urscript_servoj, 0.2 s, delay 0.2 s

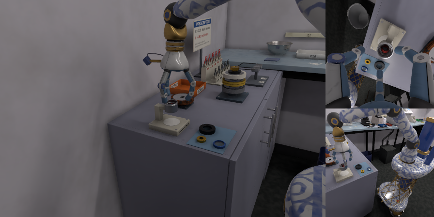R joints 17 41 2 70 5 71 79, 605 -131 129, 1 10 -99, -11 -99 -11, 78, tips 0 -47 147, 41 23 146, -41 24 147. Torso joints 528. Base. Camera 247 488 410, 50 -76 -42, -85 -53 -5
servoj([0.2999, 0.7125, 0.0309, 1.2138, 0.0891, 1.2327, 1.3786])
rq_move(115)
set_thumb([0.000, -0.047, 0.147])
set_index([0.041, 0.023, 0.146])
set_middle([-0.041, 0.024, 0.147])
set_torso([0.528])
set_base([0.000, 0.000, 0.0000])

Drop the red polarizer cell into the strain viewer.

servoj([0.2898, 0.6801, 0.0418, 1.2679, 0.0439, 1.2084, 1.2815])
set_index([0.041, 0.024, 0.146])
set_middle([-0.041, 0.024, 0.146])
set_base([0.000, 0.000, -0.0003])
